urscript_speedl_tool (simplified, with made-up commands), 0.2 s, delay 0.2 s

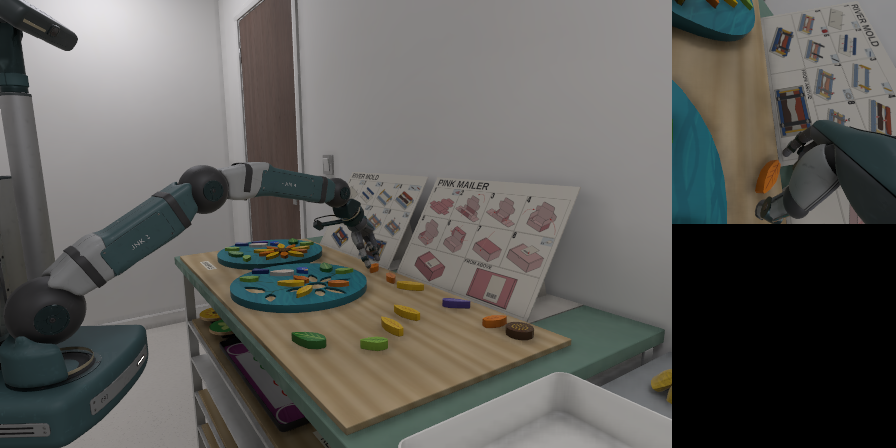R 94 318 1198, 32 93 -16, 39 2 92, 46, tips 15 5 125, 15 88 126, 6 44 74. Base. Camera 362, 0 17 98, 100 3 0

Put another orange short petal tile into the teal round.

speedl(in_tool([0.000, 0.001, 0.007, 0.01, -0.01, 0.01]), a=5)
rq_move(154)
set_thumb([0.000, 0.005, 0.000])
set_index([0.000, -0.013, 0.000])
set_middle([0.000, 0.000, 0.000])
set_base([0.000, 0.000, 0.00])
